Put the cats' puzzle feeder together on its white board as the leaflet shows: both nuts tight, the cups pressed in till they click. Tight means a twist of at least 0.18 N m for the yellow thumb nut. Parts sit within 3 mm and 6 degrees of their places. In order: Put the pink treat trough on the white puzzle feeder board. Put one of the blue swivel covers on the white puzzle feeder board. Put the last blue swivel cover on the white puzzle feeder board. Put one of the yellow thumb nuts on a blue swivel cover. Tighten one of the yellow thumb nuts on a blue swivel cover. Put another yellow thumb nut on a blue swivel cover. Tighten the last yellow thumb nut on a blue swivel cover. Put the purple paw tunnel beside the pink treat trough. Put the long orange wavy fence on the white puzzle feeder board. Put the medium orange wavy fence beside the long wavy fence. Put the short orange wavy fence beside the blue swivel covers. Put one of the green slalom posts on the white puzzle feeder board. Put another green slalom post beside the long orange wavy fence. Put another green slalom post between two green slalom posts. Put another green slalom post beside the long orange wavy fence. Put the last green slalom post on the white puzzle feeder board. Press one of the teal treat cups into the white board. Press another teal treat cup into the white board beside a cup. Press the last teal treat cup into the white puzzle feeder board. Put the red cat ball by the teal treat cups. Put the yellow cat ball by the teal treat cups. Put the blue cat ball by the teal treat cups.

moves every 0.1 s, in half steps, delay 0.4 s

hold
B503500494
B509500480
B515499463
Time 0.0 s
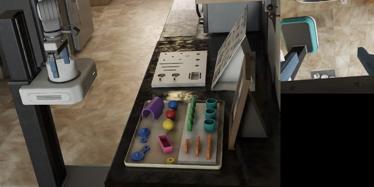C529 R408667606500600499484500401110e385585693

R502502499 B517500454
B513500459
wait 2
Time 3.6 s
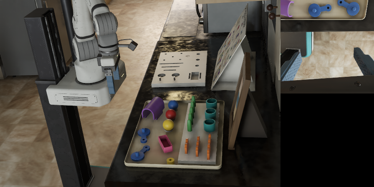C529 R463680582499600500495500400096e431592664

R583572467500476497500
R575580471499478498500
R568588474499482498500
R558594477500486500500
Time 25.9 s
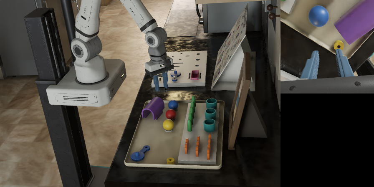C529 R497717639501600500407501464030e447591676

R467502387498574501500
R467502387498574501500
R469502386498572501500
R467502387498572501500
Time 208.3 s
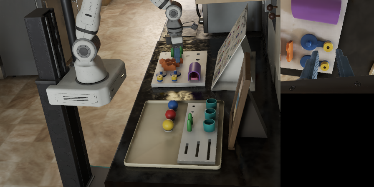C529 R519708688500600500510500400030e449589697

R508504378499486498500
R508506378500486500500
R507506380500486500500
R507506380497486500500
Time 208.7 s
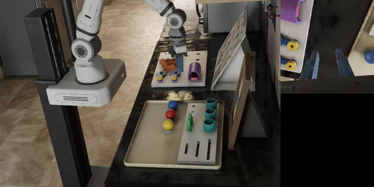C529 R521708661500600500521500402030e454592686

R507506380497486500500
R508506381497486500500
R508508381500486500500
R506512385500488500500
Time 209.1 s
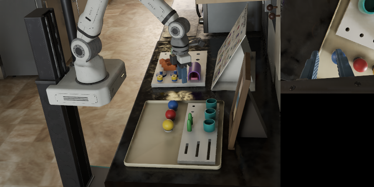C529 R522709640500600501529501404030e458596677

R504522392
R504528412497496500500
R503532448
R503526480
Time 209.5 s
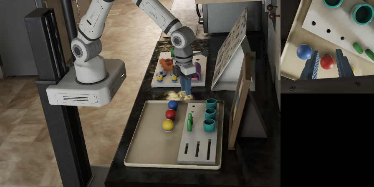C529 R524711613500600500540501408030e463605661

R500514497
R500504500
hold
hold
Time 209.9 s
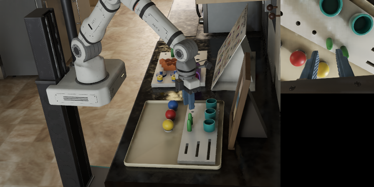C529 R524716598500600500542500409030e467611653

R501510502
R503520500
R502534499
R502542499
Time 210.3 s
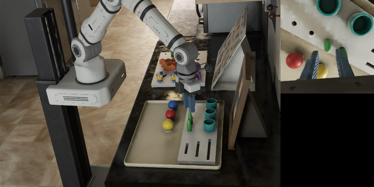C529 R524717597500600499542499409030e467612653

R498548501
R498548501
R498538501
R500528500
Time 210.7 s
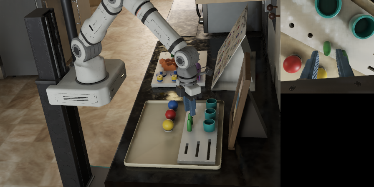C529 R525723597500600499542499409030e469614652

R500514500
hold
R500500500
hold
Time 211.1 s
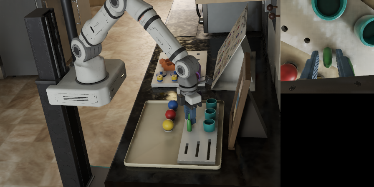C529 R525732597500600499542500409030e471618649

hold
R500500500502500499470
hold
hold
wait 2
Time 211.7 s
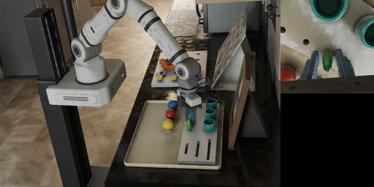C529 R525732597500600500542500409030e471618649

hold
hold
hold
hold
hold
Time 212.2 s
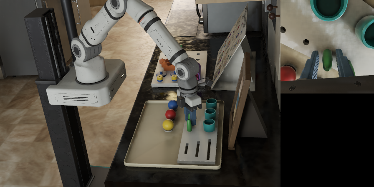C529 R525732597500600500542500409028e471618649

hold
R498498501498500501500
R498490501
R498478501
R499458506
R496440515
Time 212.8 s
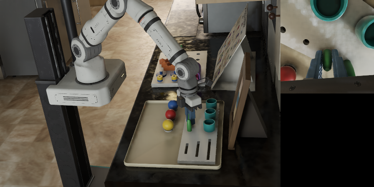C529 R525732597500600500542500409016e471618649

R494436542500502500500
R491450577500504500500
R487472605501508502500
R484486618501512502500
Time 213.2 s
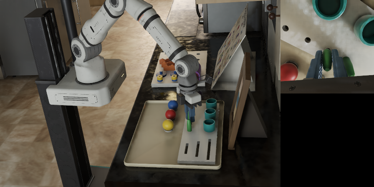C529 R525728598500600499542499409016e470616651

R482494619500514500500
R484496618502514499500
R485496619503514500500
R485496619501514502500
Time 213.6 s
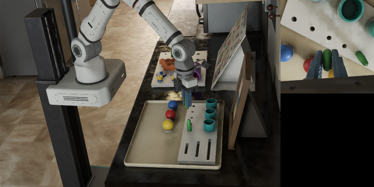C529 R522718614500600499538499408016e464604664

R483496620500514500500
R483496620502514499500
R484496618503514500500
R485496616501514502500
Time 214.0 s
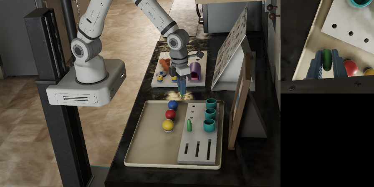C529 R519717639500600499529499404016e459596677

R485496619500514500500
R483494620502514499500
R485494619503516500500
R485496619503516500500
